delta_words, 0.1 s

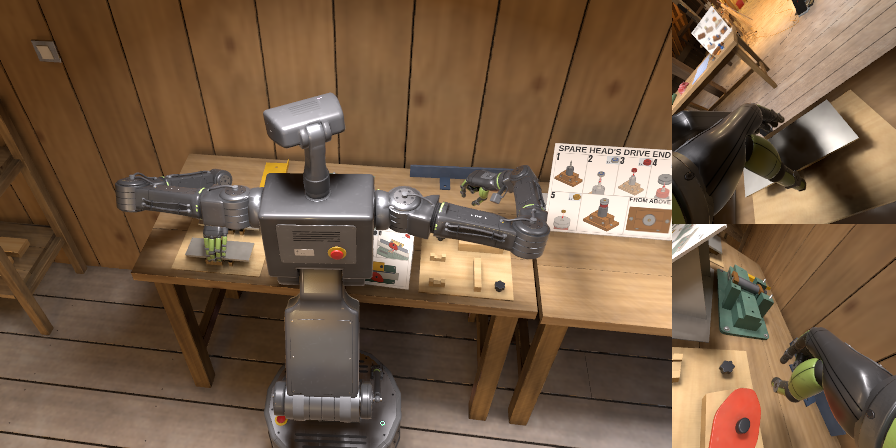R 381 1333 1392, -19 96 18, -71 -27 66, 14, tips 15 26 124, 15 67 125, 6 43 74, -10 40 66, -21 39 59. L -439 1438 1308, 0 100 1, 14 -1 99, 96, tips 15 9 124, 21 -102 125, 4 -102 125, -12 -103 122, -27 -98 105. Base. Camera 1501, -2 72 70, 100 3 0

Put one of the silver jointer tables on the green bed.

Rt500500500i499500500m500501500r500500500l501501500 L left 1 down 18 away 1 tipaway 0 open 1t500500501i500500500m500500500r500500500l499497498 B500500500
